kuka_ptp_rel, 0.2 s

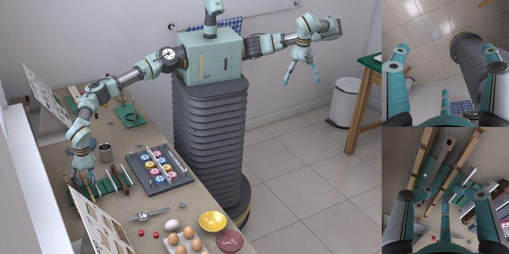R joints 56 74 -53 61 -134 107 31, 417 -665 62, 0 0 -100, -17 99 0, 37, tips 0 -26 146, 22 13 146, -23 13 147. L joints 124 58 -89 118 -111 137 -58, 359 288 354, 0 0 -100, 34 -94 0, 142, tips 0 82 147, 71 -41 147, -71 -41 147. Torso joints 326. Base. Camera 1765 -642 1200, -79 25 -56, 30 95 -1

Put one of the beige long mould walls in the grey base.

R: PTP_REL {A1 -0.02, A2 0.03, A3 0.01, A4 0.19, A5 -0.01, A6 0.04, A7 0.15}
R: GRIP(36.9)
